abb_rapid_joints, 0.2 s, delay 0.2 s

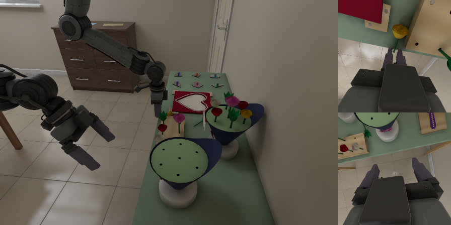R joints -16 39 -54 121 26 -51 20, 289 -117 175, 53 19 -82, 35 -94 0, 94. L joints -28 -9 15 98 0 -68 8, 224 285 27, 1 -2 -100, 42 -91 3, 14. Torso joints 645. Base. Camera 620 -358 559, -38 72 -58, 88 47 0
T_ROB_R: MoveAbsJ [-16.2,39.0,-54.1,121.1,26.1,-51.1,19.5], vmax, fine, tool0;
T_ROB_R: g_MoveTo 94.0;
T_ROB_L: MoveAbsJ [-27.8,-9.4,14.5,97.7,-0.4,-68.3,7.9], vmax, fine, tool0;
T_ROB_L: g_MoveTo 14.0;
Set_torso [645.4];
Set_base [0.0,0.0,0.0];

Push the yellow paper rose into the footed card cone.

T_ROB_L: MoveAbsJ [-27.1,-9.2,14.6,94.7,-0.4,-65.5,7.9], vmax, fine, tool0;
T_ROB_L: g_MoveTo 11.0;
Set_base [0.0,0.2,0.0];
